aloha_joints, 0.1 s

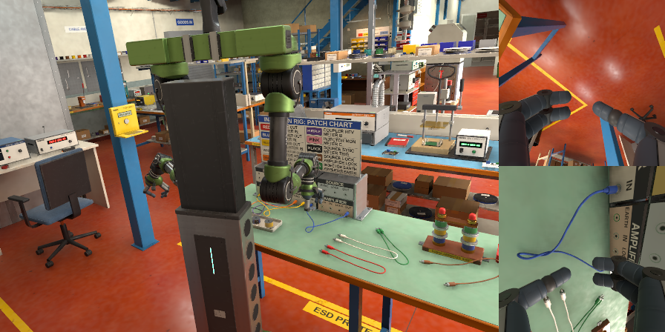R joints 8 -21 116 -1 -110 16, 351 -283 105, 37 -24 -90, 84 -32 43, 27, tips 0 -23 130, 12 21 131, -12 21 130. L joints 52 -10 106 -31 -66 -106, 302 560 113, 25 11 -96, -42 91 0, 27, tips 0 22 130, 12 -22 131, -12 -21 131. Torso joints 816. Base. Camera -1106 -548 838, 88 35 -33, 34 -94 -9
[0.907, -0.174, 1.842, -0.546, -1.152, -1.849, 0.21, 0.000, 0.022, 0.130, 0.012, -0.022, 0.131, -0.012, -0.021, 0.131, 0.131, -0.358, 2.019, -0.009, -1.919, 0.283, 0.21, 0.000, -0.023, 0.130, 0.012, 0.021, 0.131, -0.012, 0.021, 0.130, 0.816, 0.000, 0.000, 0.000]

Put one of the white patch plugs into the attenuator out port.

[0.907, -0.174, 1.842, -0.546, -1.152, -1.848, 0.21, 0.000, 0.023, 0.130, 0.012, -0.022, 0.131, -0.012, -0.021, 0.131, 0.152, -0.360, 2.023, 0.016, -1.921, 0.318, 0.21, 0.000, -0.023, 0.130, 0.012, 0.022, 0.131, -0.012, 0.021, 0.130, 0.816, 0.000, 0.000, 0.000]
